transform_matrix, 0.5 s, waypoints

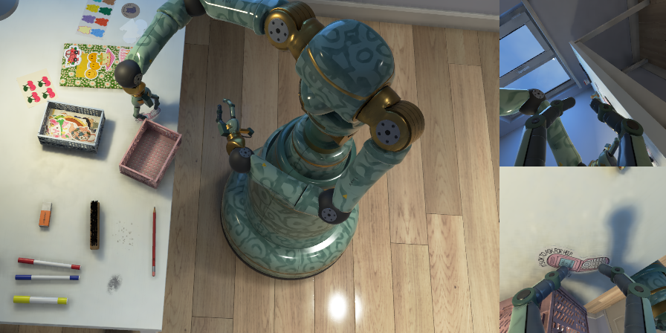R 339 -332 13, -14 25 -96, -99 -6 13, 28, tips 0 -19 96, 0 20 97. L 196 -212 54, -44 -89 -14, 53 -13 -84, 14, tips 0 12 97, 0 -12 97. Camera 865 349 1669, -34 -22 -91, -72 68 11
right matrix: 0.024 -0.989 -0.145 0.339 -0.967 -0.060 0.248 -0.332 -0.254 0.134 -0.958 0.013; gripper: 0.028; thumb: 0.000 -0.019 0.096; index: 0.000 0.020 0.097
left matrix: -0.727 0.528 -0.439 0.196 0.443 -0.128 -0.887 -0.212 -0.525 -0.840 -0.141 0.054; gripper: 0.014; thumb: 0.000 0.012 0.097; index: 0.000 -0.012 0.097

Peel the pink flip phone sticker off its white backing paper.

right matrix: 0.020 -0.987 -0.158 0.320 -0.967 -0.059 0.247 -0.322 -0.253 0.148 -0.956 0.012; gripper: 0.032; thumb: 0.000 -0.023 0.098
left matrix: -0.878 0.389 -0.279 0.208 0.280 -0.056 -0.958 -0.228 -0.389 -0.919 -0.060 0.044; gripper: 0.013
